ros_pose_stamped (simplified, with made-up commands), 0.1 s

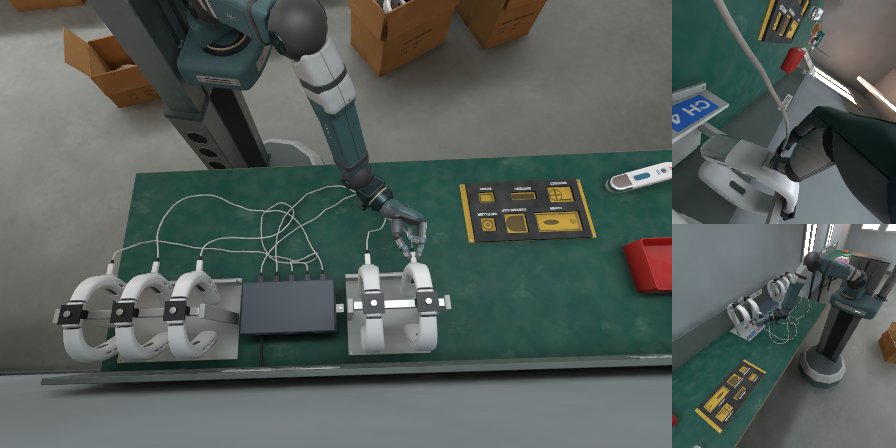R 598 -450 177, 26 -94 -21, 97 26 3, 0, tips 16 36 124, 16 56 126, 6 45 62. Base. Camera 473 -679 989, -8 32 -94, 99 16 -3
pose: {position: {x: 0.5981, y: -0.4498, z: 0.1775}, orientation: {x: 0.481, y: 0.610, z: -0.375, w: 0.506}}
gripper: {position: 0.0002}
thumb: {thumb_x: 0.0156, thumb_y: 0.0355, thumb_z: 0.1236}
index: {index_x: 0.0159, index_y: 0.0565, index_z: 0.1256}
middle: {middle_x: 0.0064, middle_y: 0.0451, middle_z: 0.0623}
base: {forward: 0.0000, left: 0.0000, turn_left: 0.000}

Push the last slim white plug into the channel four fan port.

pose: {position: {x: 0.5975, y: -0.4470, z: 0.1784}, orientation: {x: 0.481, y: 0.610, z: -0.375, w: 0.506}}
gripper: {position: 0.0000}
thumb: {thumb_x: 0.0187, thumb_y: 0.0697, thumb_z: 0.1065}
index: {index_x: 0.0239, index_y: 0.0215, index_z: 0.1056}
middle: {middle_x: 0.0064, middle_y: 0.0451, middle_z: 0.0622}
